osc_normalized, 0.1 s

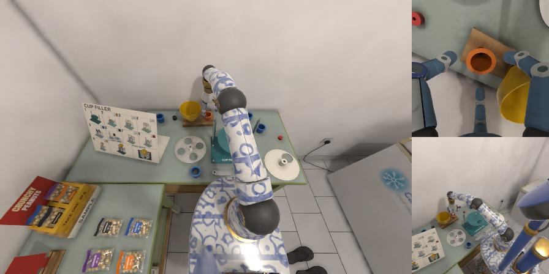R 664 139 121, -1 0 -100, -2 100 0, 80, tips 0 -48 147, 41 24 147, -41 24 147. Base. Camera 12 152 757, 57 0 -82, 1 -100 0

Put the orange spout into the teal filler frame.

[0.000, 0.000, 0.000, 0.000, 0.000, 0.000, -0.13, 0.000, 0.000, 0.000, 0.000, 0.000, 0.000, 0.000, 0.000, 0.000, 0.000, 0.000, 0.000]
